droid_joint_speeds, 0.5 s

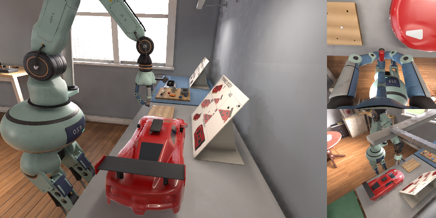R joints -9 14 119 -1 39 130, 394 68 153, 1 1 -100, -49 -87 -1, 9, tips 0 -13 145, 11 7 145, -10 6 144. Torso joints 287. Base. Camera 559 -661 432, -10 92 -38, 99 13 4

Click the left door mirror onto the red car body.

[0.57, -0.10, -0.07, 0.11, 0.17, -0.63, 0.91, 0.000, 0.000, 0.000, 0.000, 0.000, 0.000, 0.000, 0.000, 0.000, 0.000, 0.000, 0.000, 0.000]
